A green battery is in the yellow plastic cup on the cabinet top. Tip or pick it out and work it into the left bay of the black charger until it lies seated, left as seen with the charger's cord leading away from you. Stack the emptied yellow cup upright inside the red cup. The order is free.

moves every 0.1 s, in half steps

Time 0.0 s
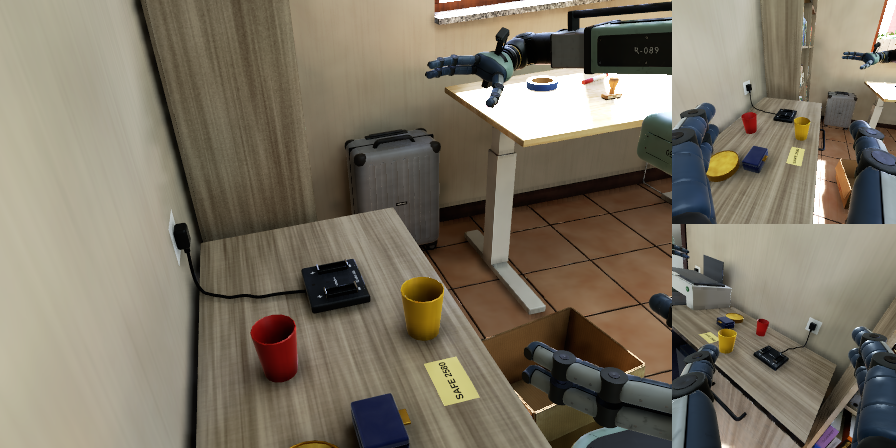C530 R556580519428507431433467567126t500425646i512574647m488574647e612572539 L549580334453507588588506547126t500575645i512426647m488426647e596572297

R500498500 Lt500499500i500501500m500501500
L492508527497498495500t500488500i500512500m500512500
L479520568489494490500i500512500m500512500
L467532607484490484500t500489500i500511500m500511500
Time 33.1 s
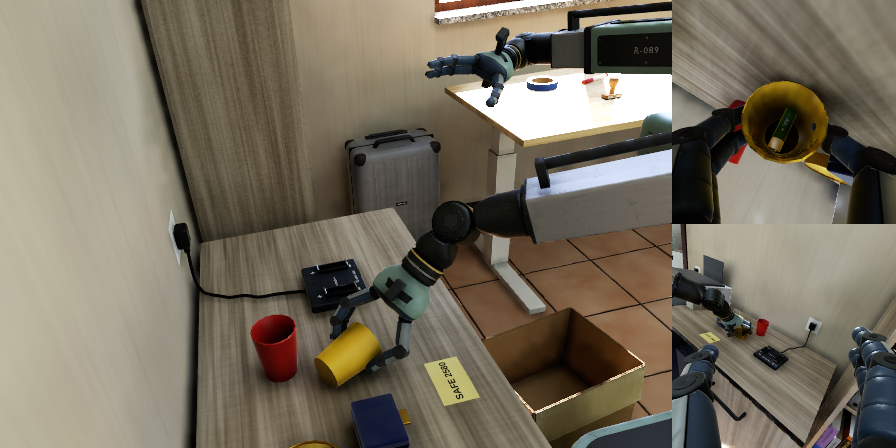C530 R556580519428507431433467567126t500425646i512574647m488574647e612572539 L494646406434572478564538433057t500537645i512463647m488464647e558594412

Lt500494499i500505499m500504499
Lt500501500i500501500m500501500
Lt500502500i500498500m500498500
Lt500504500i500496500m500496500
Lt500504500i500496500m500496500
hold
Li500499500m500498500
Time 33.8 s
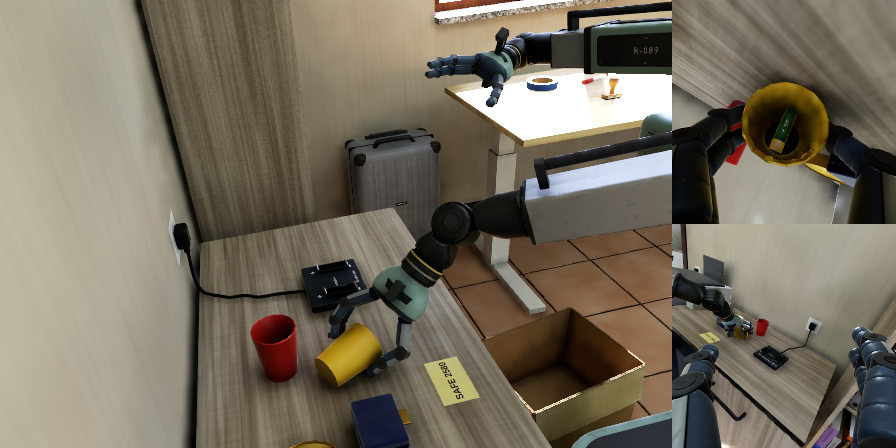C530 R556580519428507431433467567126t500425646i512574647m488574647e612572539 L494646406434572478564538433064t500541645i512459647m488461647e557595412

hold
L500498500495502495500
L500496502484502486500
L499496504473502478500
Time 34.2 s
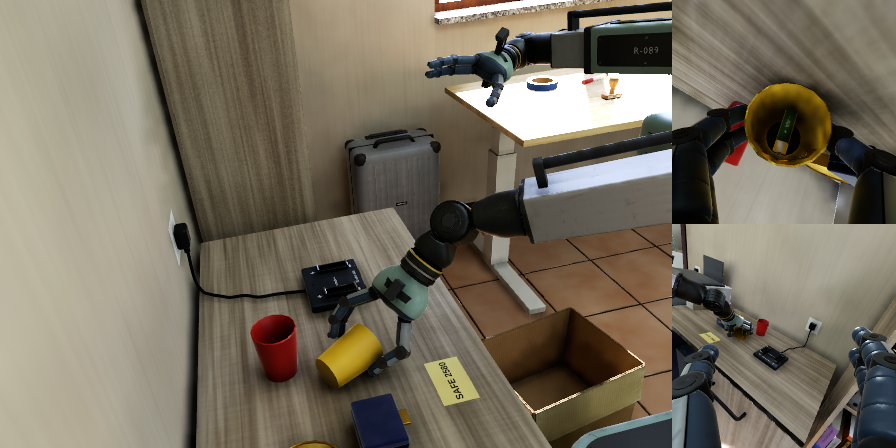C530 R556580519428507431433467567126t500425646i512574647m488574647e612572539 L494646406435573476564535431066t500542645i512459647m488459647e557594413

L497496504468502471500
L498496502466502469500
L497496504466502467500
L502496500474502472500
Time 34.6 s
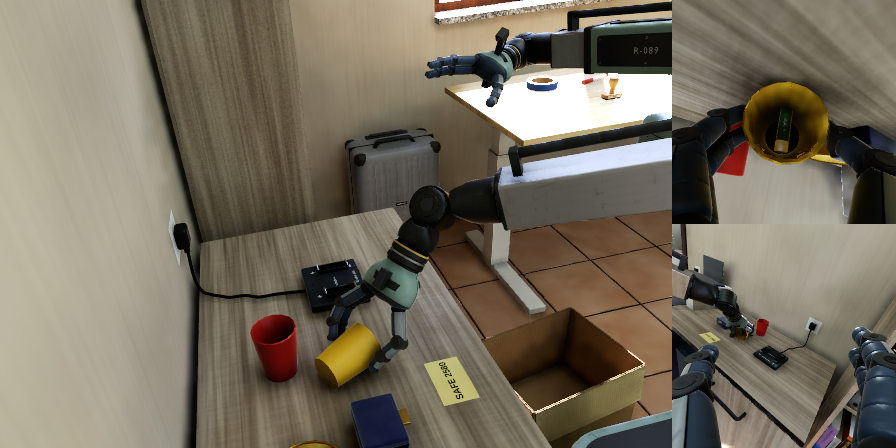C530 R556580519428507431433467567126t500425646i512574647m488574647e612572539 L494646406445576465567514427066t500542645i512459647m488459647e549592420

L507498493482502481500
L505498493
L491500507
hold
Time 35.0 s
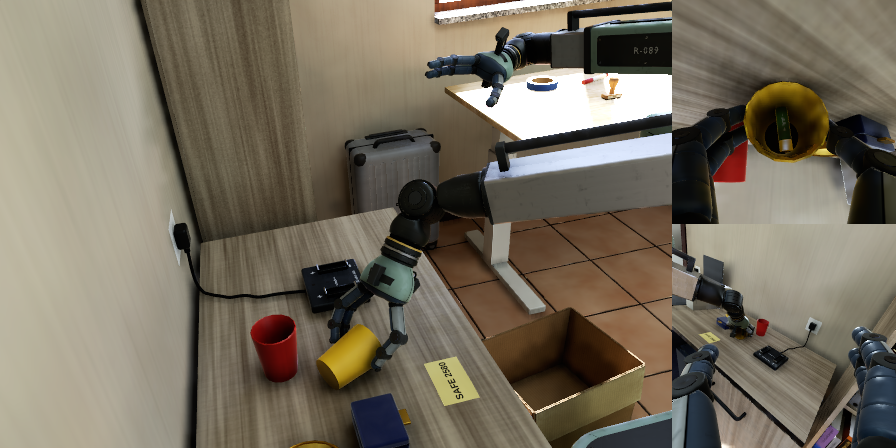C530 R556580519428507431433467567126t500425646i512574647m488574647e612572539 L495645406452577458566500425066t500542645i512459647m488459647e546592423

L501498496
L507498491
L498498502
hold
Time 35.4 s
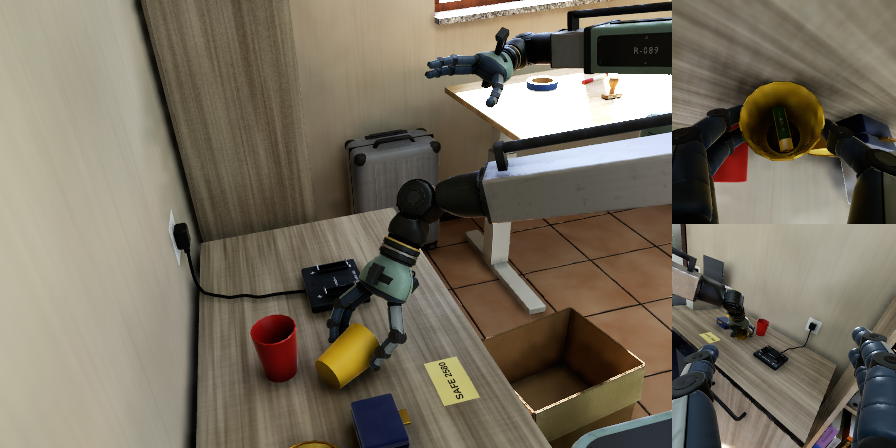C530 R556580519428507431433467567126t500425646i512574647m488574647e612572539 L495645406453577458566500425066t500542645i512459647m488459647e546592423

L503500496
hold
L498498502
L493498505
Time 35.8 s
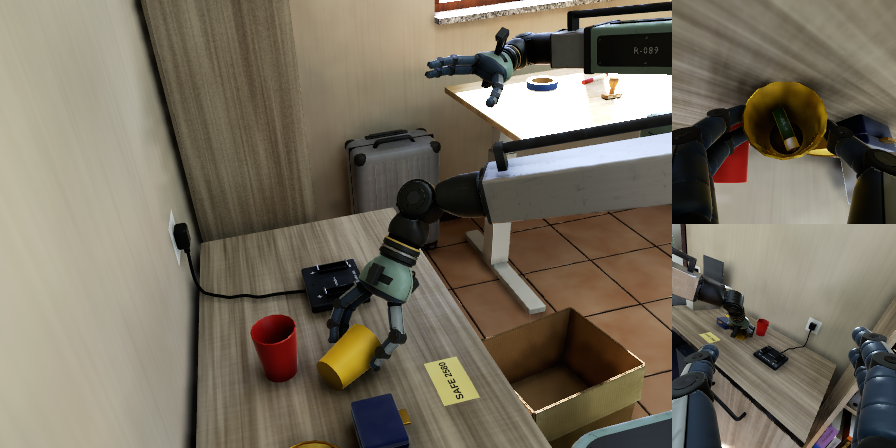C530 R556580519428507431433467567126t500425646i512574647m488574647e612572539 L495645406453577458566500425066t500542645i512459647m488459647e546592423

L503498494
L507500491
L496500501
L493498507
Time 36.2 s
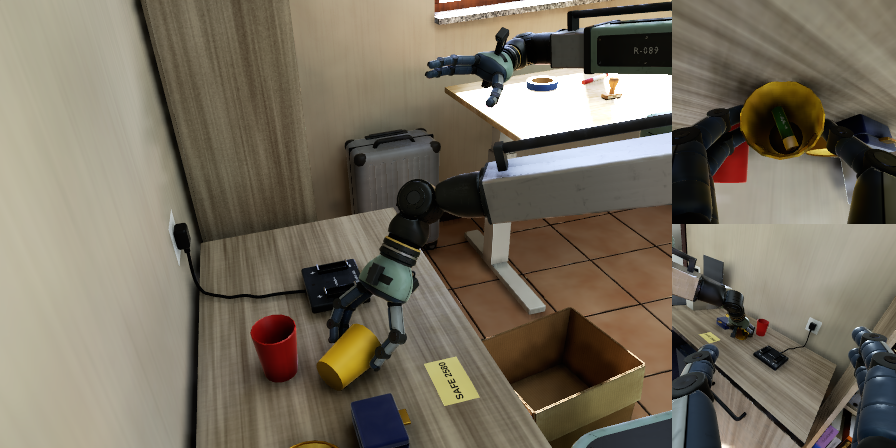C530 R556580519428507431433467567126t500425646i512574647m488574647e612572539 L494645406453577458566500425066t500542645i512459647m488459647e546592423

L503498494
L507498491
L496498501
L493498507
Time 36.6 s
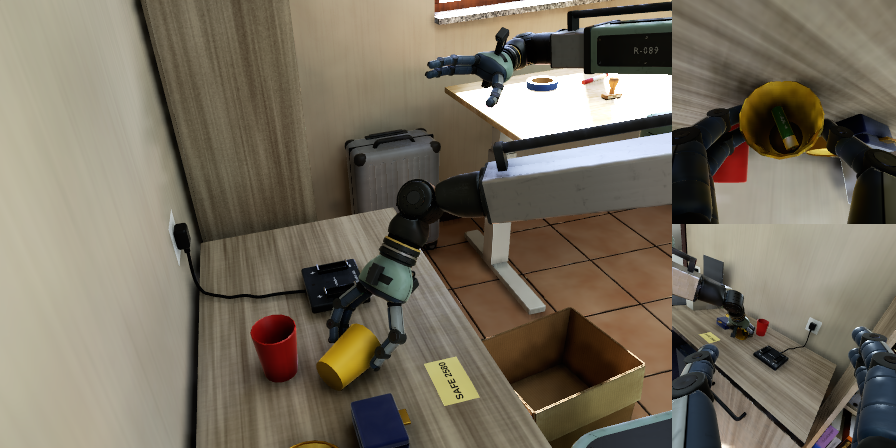C530 R556580519428507431433467567126t500425646i512574647m488574647e612572539 L494645406453577458566500425066t500542645i512459647m488459647e546592423

L503498494
L507500491
L498500502
hold
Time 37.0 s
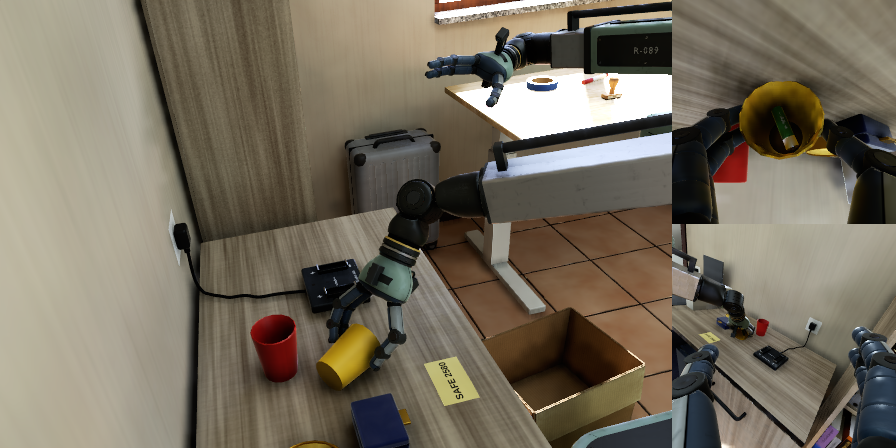C530 R556580519428507431433467567126t500425646i512574647m488574647e612572539 L494645406453577458566500425066t500542645i512459647m488459647e546592423

L503498494
hold
L496498501
L493498507
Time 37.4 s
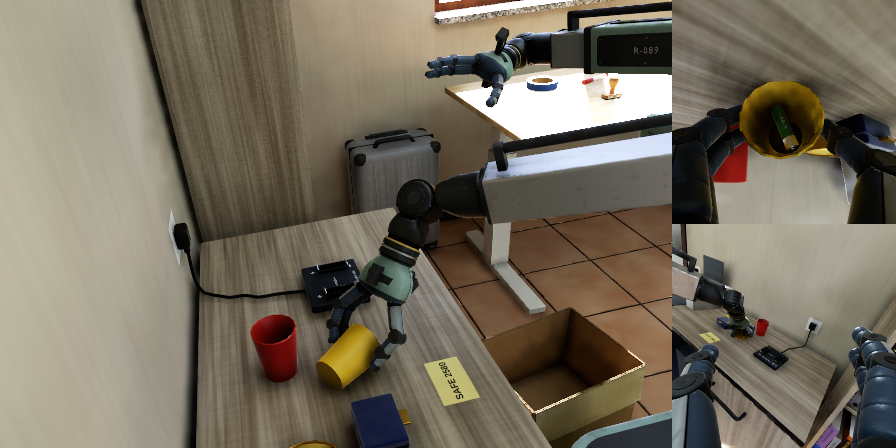C530 R556580519428507431433467567126t500425646i512574647m488574647e612572539 L494645406453577458566500425066t500542645i512459647m488459647e546592423

L503498496
hold
L498500502
L493500505
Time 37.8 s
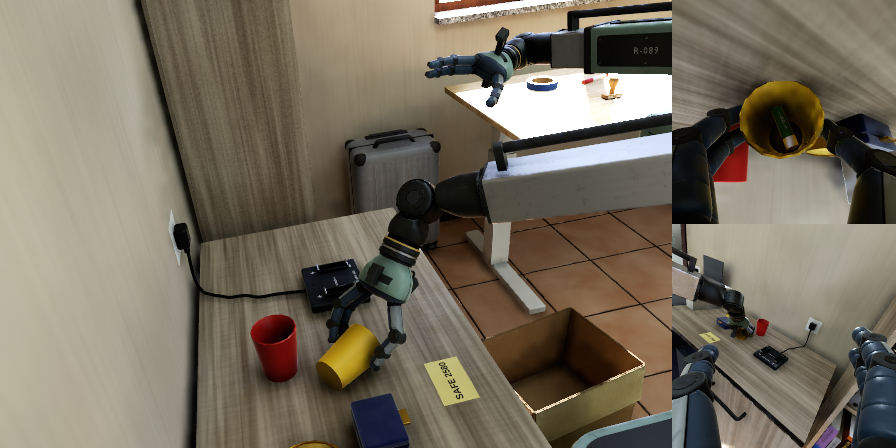C530 R556580519428507431433467567126t500425646i512574647m488574647e612572539 L494645406453577458566500425066t500542645i512459647m488459647e546592423

L503500494
L507498491
L496498501
L493498507
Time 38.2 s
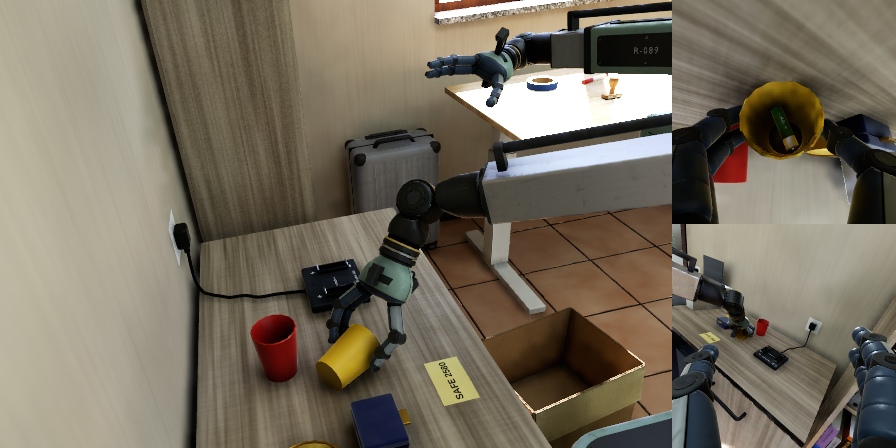C530 R556580519428507431433467567126t500425646i512574647m488574647e612572539 L494645406453577458566500425066t500542645i512459647m488459647e546592423

L503498494
L507498491
L496498501
L493500507
